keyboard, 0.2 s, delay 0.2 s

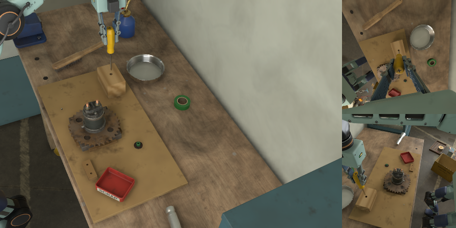R -134 871 1076, 0 100 -2, 89 1 46, 26. Camera 1125, 6 76 65, 100 -8 0

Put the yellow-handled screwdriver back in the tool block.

> a1 f13 x26
